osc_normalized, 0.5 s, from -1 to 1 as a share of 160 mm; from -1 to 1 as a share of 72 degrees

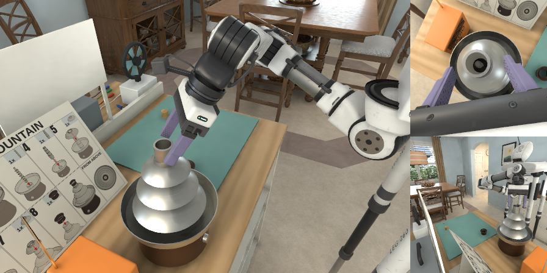R 611 324 311, 39 35 -85, 65 -76 -1, 74. Base. Camera 351 648 654, 38 -69 -62, -87 -49 0

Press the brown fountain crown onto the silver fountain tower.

[-0.045, -0.466, 0.031, -0.008, 0.008, -0.092, -0.35, 0.000, 0.000, 0.000]
